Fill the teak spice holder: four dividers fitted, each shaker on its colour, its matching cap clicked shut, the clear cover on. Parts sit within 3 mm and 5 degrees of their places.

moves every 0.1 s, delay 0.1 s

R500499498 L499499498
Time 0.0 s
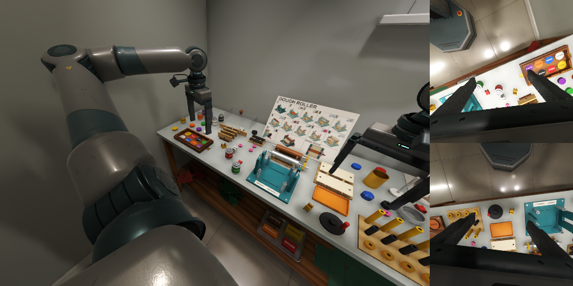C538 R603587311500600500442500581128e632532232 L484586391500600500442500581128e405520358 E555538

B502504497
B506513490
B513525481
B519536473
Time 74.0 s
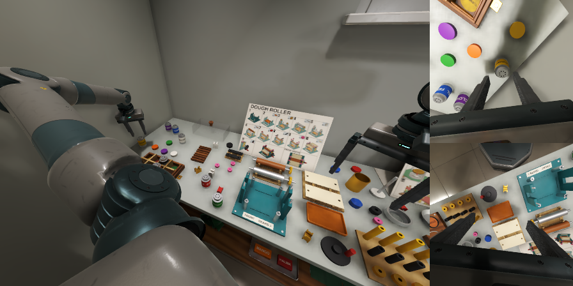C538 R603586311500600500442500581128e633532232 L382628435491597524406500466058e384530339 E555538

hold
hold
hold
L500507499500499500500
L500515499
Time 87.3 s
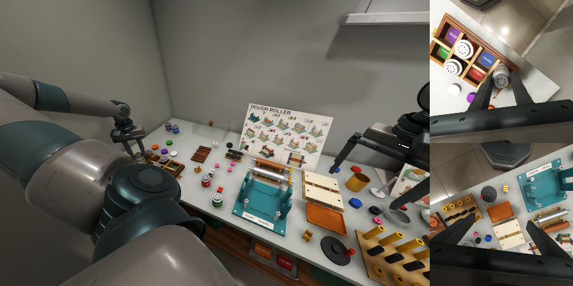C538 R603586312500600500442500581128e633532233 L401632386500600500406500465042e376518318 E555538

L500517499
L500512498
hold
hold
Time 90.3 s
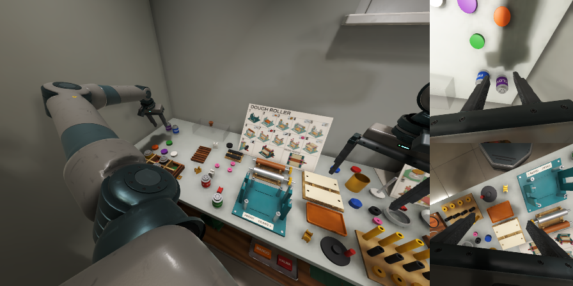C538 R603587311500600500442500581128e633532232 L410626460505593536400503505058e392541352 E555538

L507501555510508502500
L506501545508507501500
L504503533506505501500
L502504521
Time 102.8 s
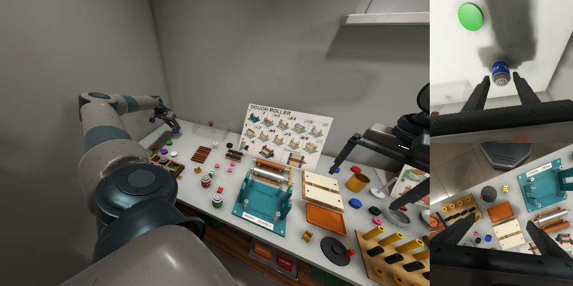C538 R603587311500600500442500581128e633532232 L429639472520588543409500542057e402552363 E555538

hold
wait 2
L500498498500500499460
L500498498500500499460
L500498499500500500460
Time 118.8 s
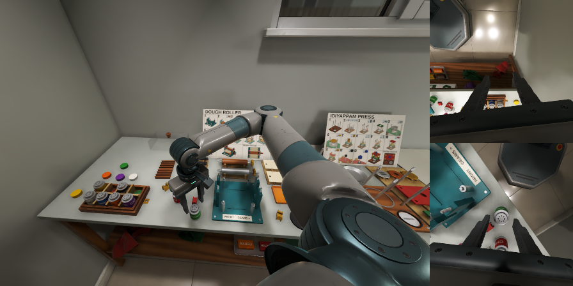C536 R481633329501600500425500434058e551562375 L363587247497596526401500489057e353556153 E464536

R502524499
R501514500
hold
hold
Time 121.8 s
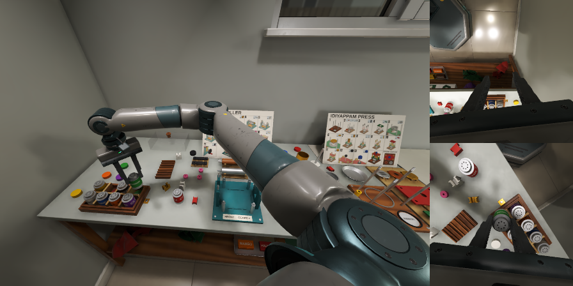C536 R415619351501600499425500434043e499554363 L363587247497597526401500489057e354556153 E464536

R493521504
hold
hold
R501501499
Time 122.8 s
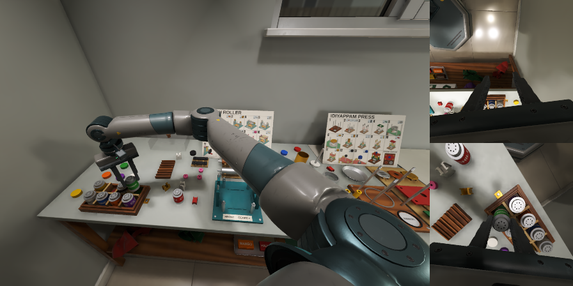C536 R410627353500600500425500434043e494558361 L363587247497596526401500489057e353556153 E464536

R502506501
R501510500
R501515500
R501519500
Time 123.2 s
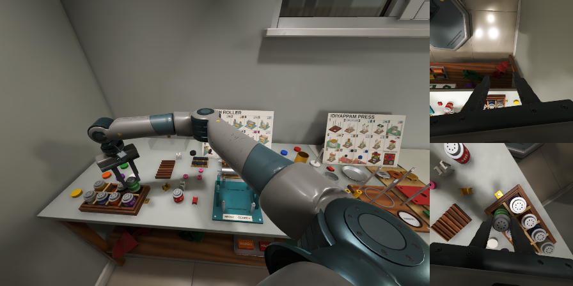C536 R410629353501600500425500434043e495559361 L363587247497596526401500489057e353556153 E464536

R501521500
R501521500
R502518499
R502512500
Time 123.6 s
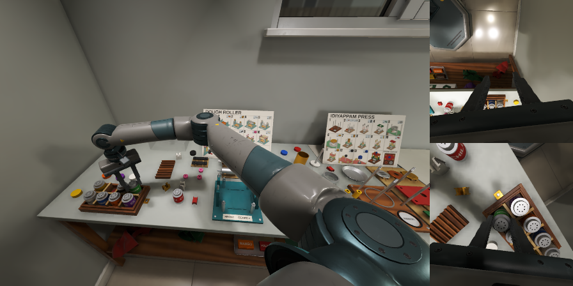C536 R409636353501600500425500434043e494563360 L363587247497596526401500489057e353556153 E464536

R502507500
hold
hold
hold
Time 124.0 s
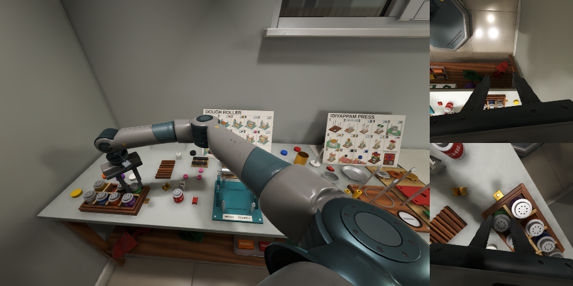C536 R410639353500600500425500434043e494565360 L363587247497596526401500489057e353556153 E464536

R501501500500501500515
hold
hold
hold
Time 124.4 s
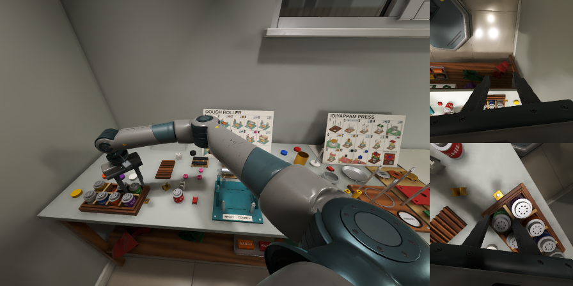C536 R410639353500600500424500435058e494565360 L363587247497596526401500489057e353556153 E464536

R502497499
R502486499
R503473499
R513463498500502501500
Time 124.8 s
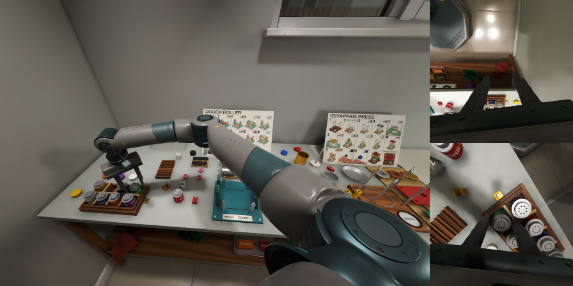C536 R410637353500600500424500435058e495565360 L363587247497596526401500489057e353556153 E464536

R528462496500504500500
R546471494500507500500
R558483493500509500500
R566494492500510500500e555494522
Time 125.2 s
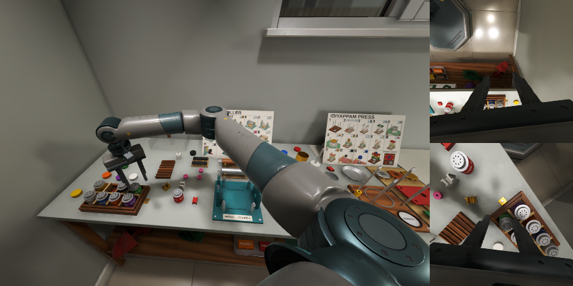C536 R419626352500600500421500439058e501559365 L363587247497596526401500489057e354556153 E464536

R570501491500510499500e559500520
R570504491499510499500e559501517
R568505490499510499500
R562505491499509499500
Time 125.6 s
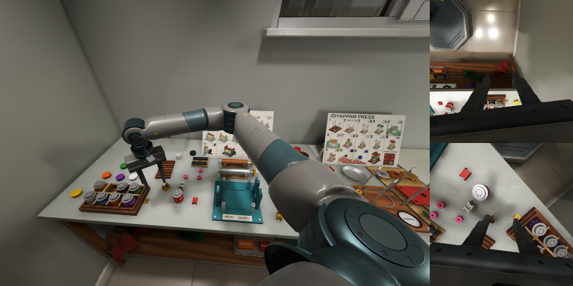C536 R440626349499600501415500448058e520558372 L363587247497596526401500489057e353556153 E464536

R554506492499508499500
R541508494
R529510496499503499500
R516508498
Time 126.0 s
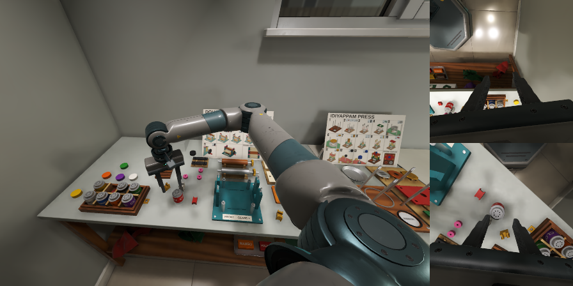C536 R456629347499600501411500455058e536559375 L363587247497596526401500489057e353556153 E464536

hold
R504501499
hold
hold
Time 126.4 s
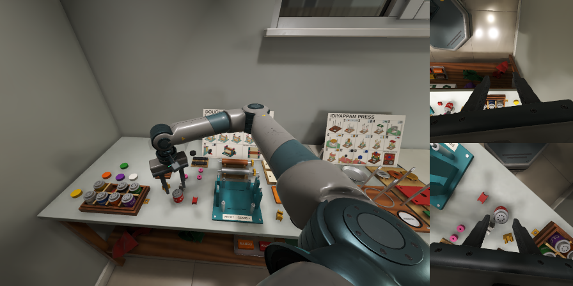C536 R459630347500600500410500456058e539560375 L363587247497596526401500489057e353556153 E464536

hold
R502508500
R502516500
R502523499
R502525500
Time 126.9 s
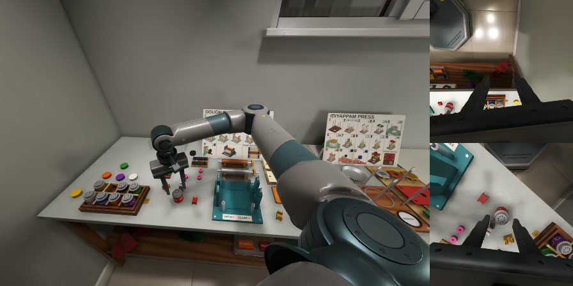C536 R459632347500600500410500456058e539561375 L363587247497596526401500489057e353556153 E464536

R501522500
R501518500
R501510500
hold
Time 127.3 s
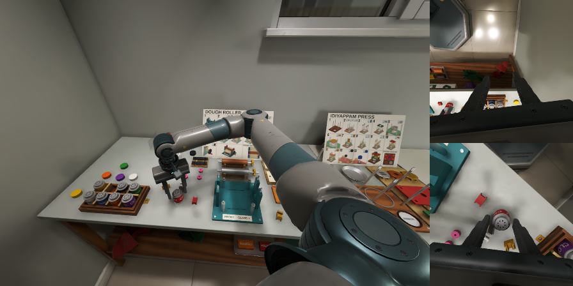C536 R459640347500600500410500456058e539566374 L363587247497596526401500489057e353556153 E464536

hold
hold
R501500499500501500460
R501500499500501500460
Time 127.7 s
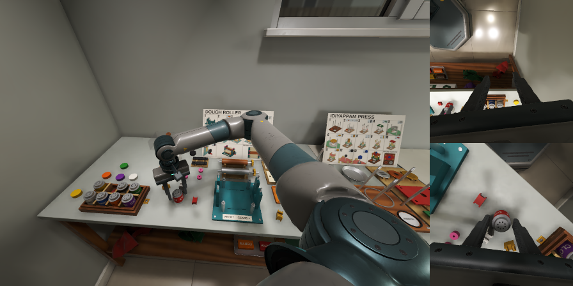C536 R459641347500600500410500456058e540567374 L363587247497596526401500489057e353556153 E464536

R501500500500500500460
R501499500500500501490
R501497500500500501490
R501486500500500500490
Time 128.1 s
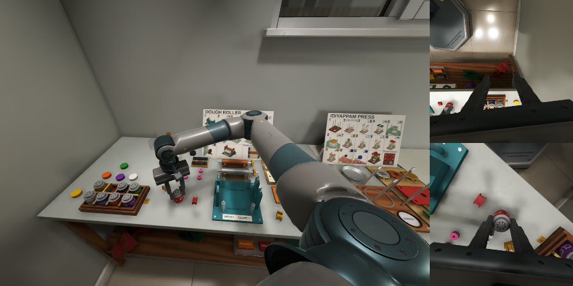C536 R459641347500600500410500456043e539567374 L363587247497596526401500489057e353556153 E464536

R501473500
R499457500500499500500
R495448500500497500500
R482448501500496500500
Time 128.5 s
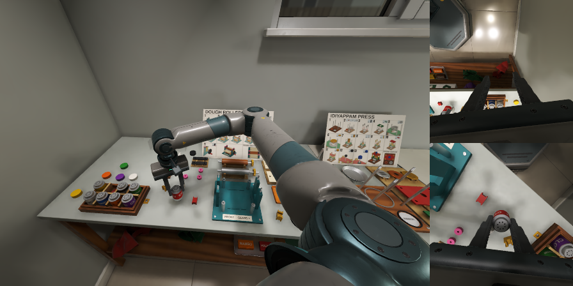C536 R459632347500600500410500456043e540563374 L363587247497596526401500489057e353556153 E464536

R466454503500495500500e465472496
R450467505500495500500e451480493
R441479506500495500500e445487490
R436488506500494501500e441493486 Le499501502
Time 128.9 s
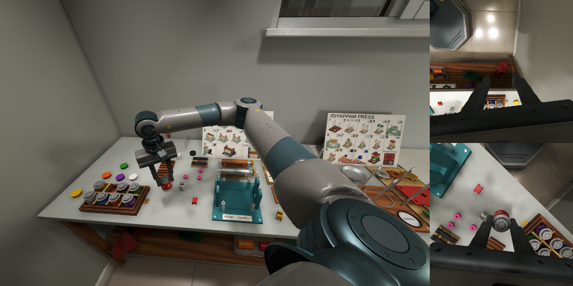C536 R447619348501600500413500451043e531554374 L363587247497596526401500489057e353556153 E464536

R434493506501494501500
R434495507501494501500
R433495507501495501500
R433496507501495501500
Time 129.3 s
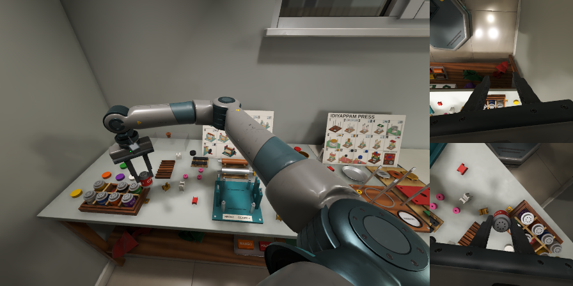C536 R426616350501600499416501445043e511552369 L363587247497596526401500489057e353556153 E464536

R433496507501495502500
R433496507501494502500
R434497507501494502500
R438500507501495501500
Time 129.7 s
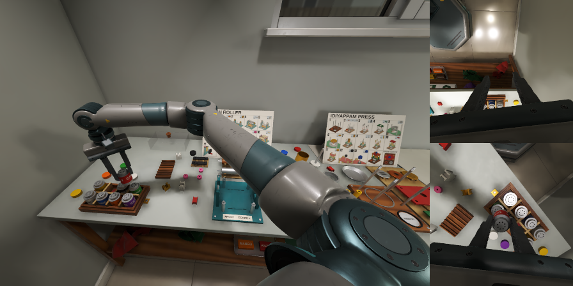C536 R404615352501600499420500440043e491551359 L363587247497597526401500489057e354556153 E464536

R442504506501496501500
R454513505502496501500
R468524504502496501500
R482529503
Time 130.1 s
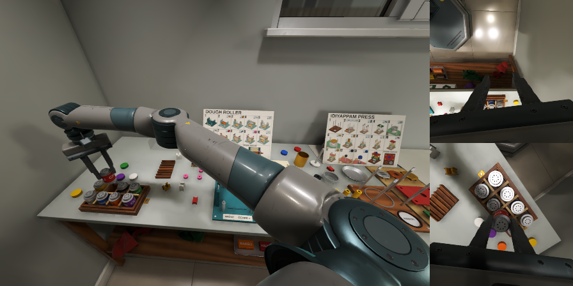C536 R385617354501600499423500436043e471551342 L364587247497597526401500489057e354556153 E464536

R493528502501498501500
R499520501
hold
R502504500
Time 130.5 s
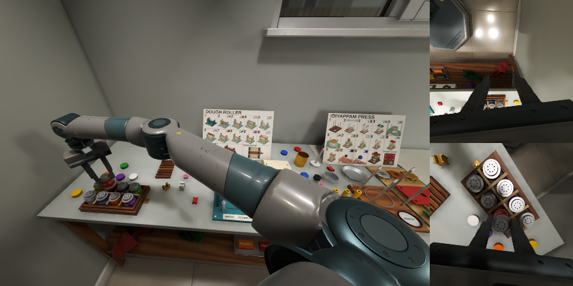C536 R382626355500600499424500435043e465556336 L364587247497596526401500489057e354556153 E464536

hold
hold
hold
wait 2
R503498499
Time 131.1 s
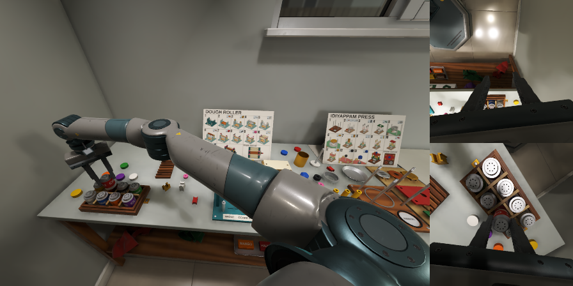C536 R382627355500600500424500435043e465557336 L364587247497596526401500489057e354556153 E464536

hold
hold
R502498499
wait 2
R503500499
R503502499
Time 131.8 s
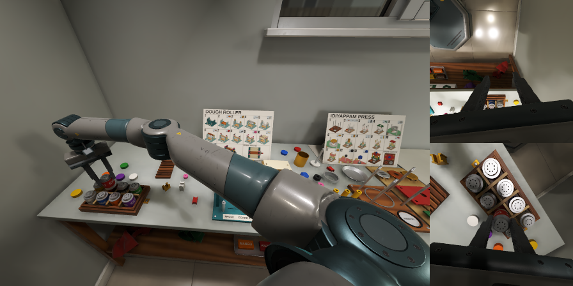C536 R382627355500600500424500435043e465557336 L364587247497596526401500489057e354556153 E464536

R504506500
R503510500
R502515499
R502520499
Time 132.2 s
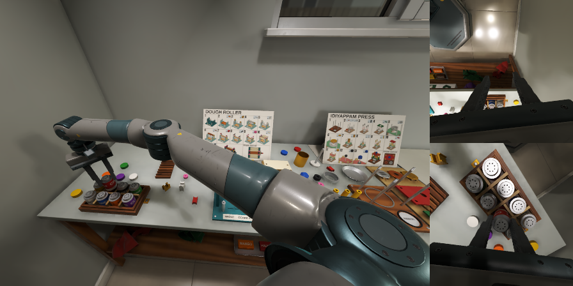C536 R382628355500600500424500435043e466558337 L364587247497596526401500489057e354556153 E464536

R502521499
R502521500501500501500
R502517499
R502512499
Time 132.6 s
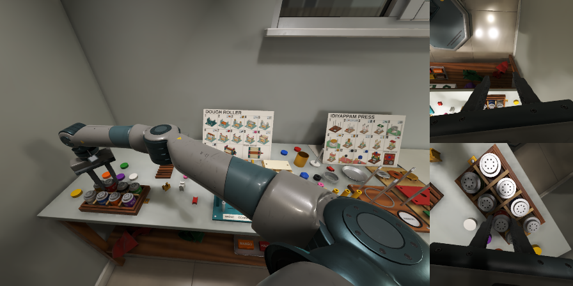C536 R382635355500600500424500435043e466562336 L364587247497596526401500489057e354556153 E464536

R502506499
hold
hold
R502500499500500500516
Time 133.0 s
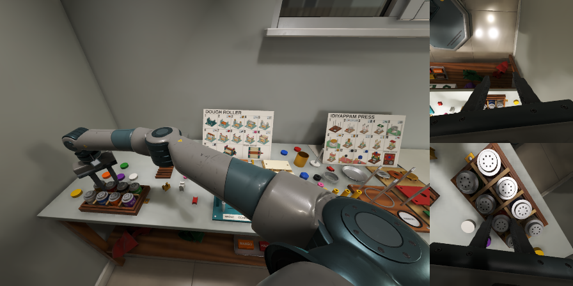C536 R382639355500600500424500435043e466564336 L364587247497596526401500489057e354556153 E464536

hold
hold
hold
R502496500
R502482500
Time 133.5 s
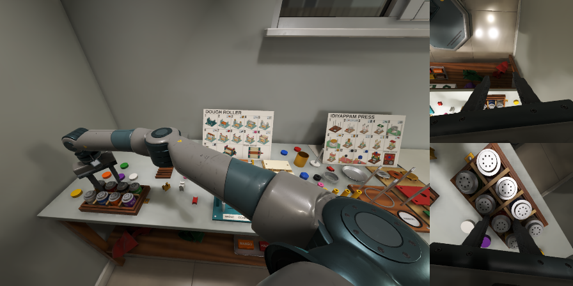C536 R382639355500600500424500435059e466564336 L364587247497596526401500489057e354556153 E464536

R504465500
R517452503501503500500
R533449506501506500500
R552461510501509500500
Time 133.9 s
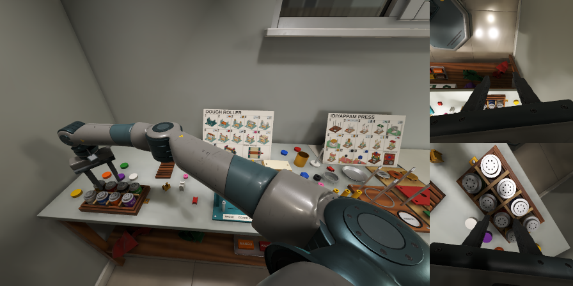C536 R383631355500600501424500435059e468559339 L364587247497596526401500489057e354556153 E464536

R566477513501510500500
R576490515501510500500
R581497515502510500500
R584500516502511499500
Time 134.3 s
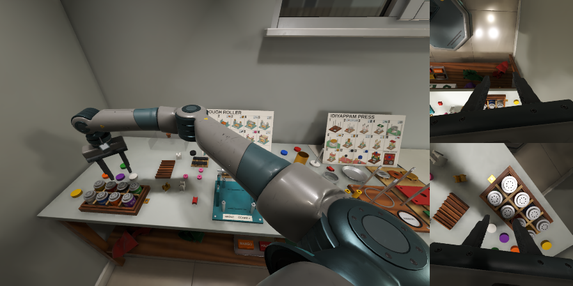C536 R401621359499600503418501443059e487553356 L364587247497596526401500489057e353556153 E464536

R585501516501511499500
R585502516501511499500
R585502516501511499500
R585503516501511499500
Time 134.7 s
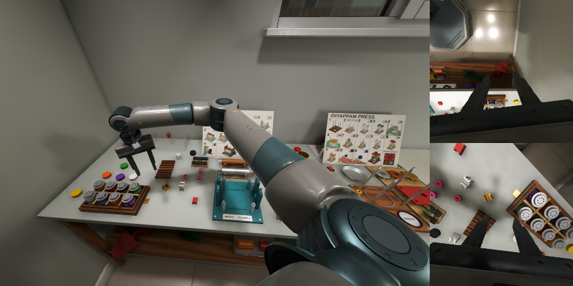C536 R427621364499600506411502454059e513553369 L363587247497596526401500489057e353556153 E464536

R585503517501511499500
R585502517502511499500
R585502516502512499500
R585502516502512499500
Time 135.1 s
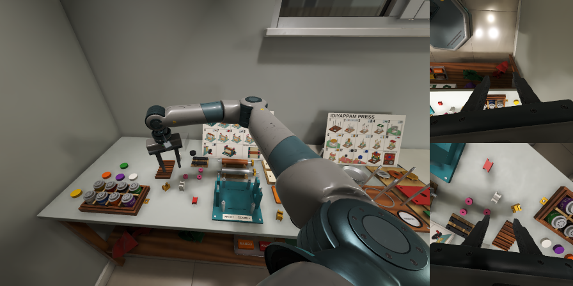C536 R454622370500600508406503465059e539554375 L363587247497596526401500489057e353556152 E464536

R585503516502511499500e580499494
R585502517502511500500
R584502516502511500500
R584502516501511500500
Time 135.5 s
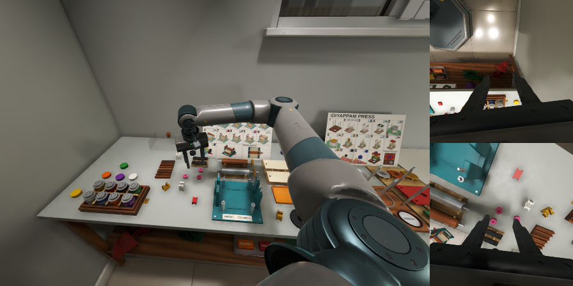C536 R481622376501599511403504477059e565553374 L363587247497596526401500489057e353556152 E464536

R584502516501511499500
R584502516502511499500
R583501516502511499500
R583501516502511499500e567500463
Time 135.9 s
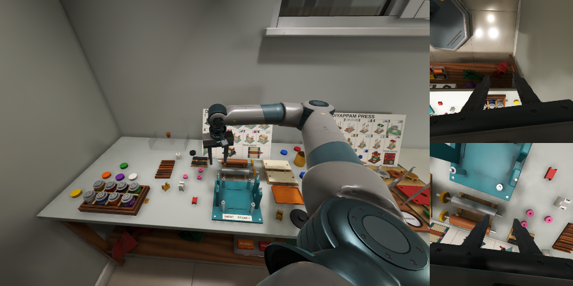C536 R508623382502599513401504490059e591554366 L363586247497596526401500489057e353556153 E464536

R583501516502511500500e564499458
R583502517503511500500
R583502518503511500500
R582502522503511499500
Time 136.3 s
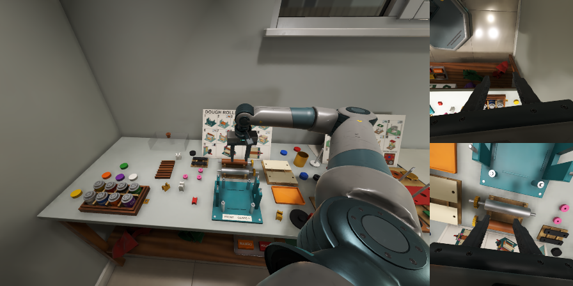C536 R535624387504599515400504502059e614555352 L363587247497596526401500489057e353556153 E464536

R580501526503511499500
R578501530502511499500
R577501534503511500500
R576501537503511500500
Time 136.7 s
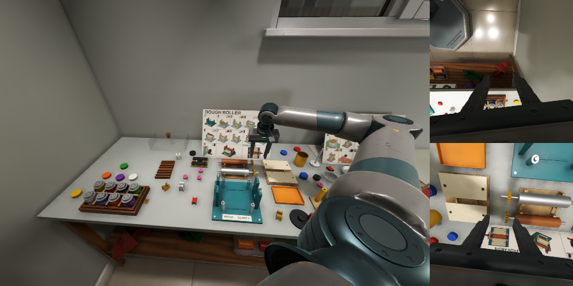C536 R561625396506598517401504515059e628555338 L363587247497596526401500489057e353556153 E464536

R575501539503512499500
R574500541503511499500e509502488
R574501541503511499500e505502493
R574501541503511500500e503502496
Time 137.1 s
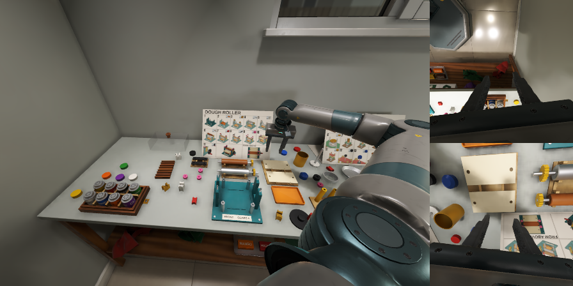C536 R585626409508598518404503527059e634555331 L363587247497596526401500489057e352556153 E464536

R574500541503511500500e499501501
R573500541504511500500
R573501541504511499500
R572502541504511499500
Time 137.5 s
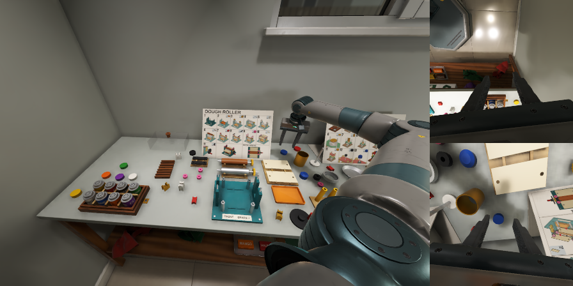C536 R610626422510598519408502539059e634555330 L363586247497596526401500489057e352556153 E464536

R572505541503511499500
R563513536503511499500
R551523529503510499500e477505528
R533530518503507498500e482505521
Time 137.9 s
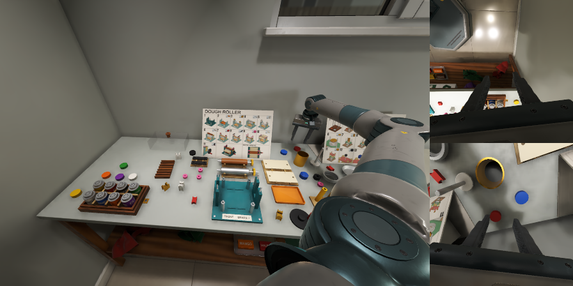C536 R633628436512597520413500550059e629556337 L363586247497596526401500489057e352556153 E464536

R517531510e488505514
R506523504502502499500e493505508
R501512501e497503504
R499504500e499500502
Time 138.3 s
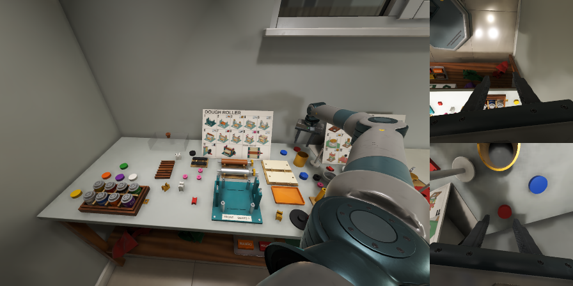C536 R641639440514597521417500555059e624558342 L363587247497597526401499489057e352556153 E464536

hold
hold
hold
hold
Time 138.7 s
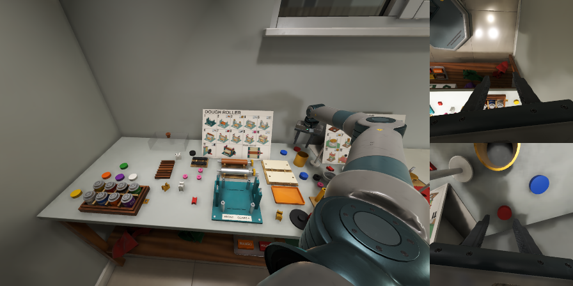C536 R641640441514597522417500556059e624558343 L363587247497596526401499489057e352556153 E464536

R496505501
R494512503499500499500
R494519502
R497522501
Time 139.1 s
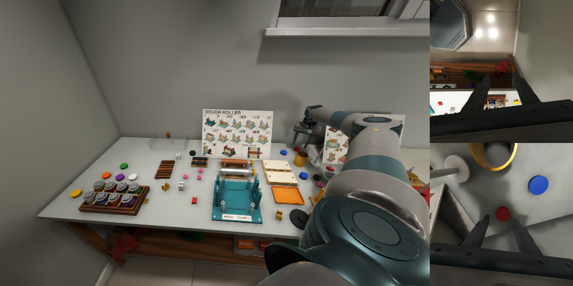C536 R640642442515597521417500556059e623558344 L363587247497596526401499489057e352556153 E464536

R499520500
R500515499
R500509499
hold
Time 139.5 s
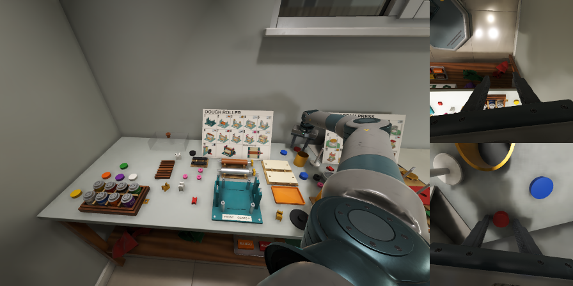C536 R640649442515597521417501556059e620560346 L363587247497597526401500489057e352556153 E464536

hold
hold
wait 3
R498498499
R497498499
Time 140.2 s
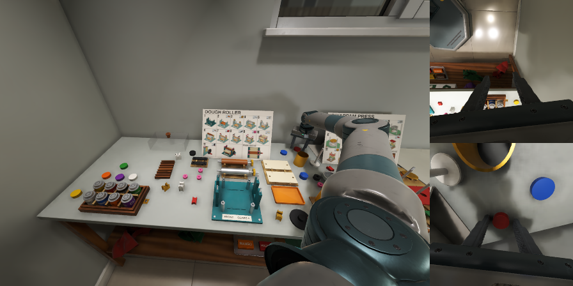C536 R640650442515597521417501556059e620561346 L363587247497597526401499489057e352556153 E464536

hold
hold
hold
R500498499500500500460
R500498499500500500460
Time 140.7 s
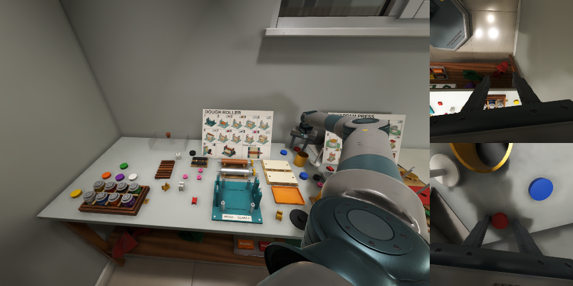C536 R639650442515597521417501556059e620561346 L363587247497597526401499489057e352556153 E464536

R499498499500500500460
R499498499500500500490
R500496498501500500490
R500482498501500500490
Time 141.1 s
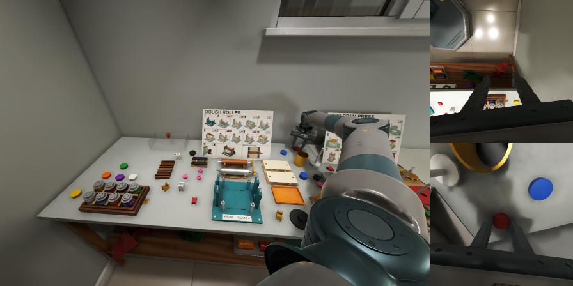C536 R639650442515597521417501556040e620561346 L363587247497597526401499489057e352556153 E464536

R499465498
R493448495500497501500
R485439490500494500500
R467447480500491500500
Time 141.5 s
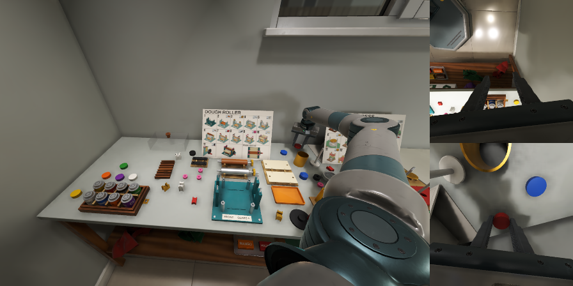C536 R638641442515596522417500555040e623558344 L363587247497597526401499489057e352556153 E464536

R450461470500490500500
R438478462499489500500
R431489459499489501500
R428496457499489501500
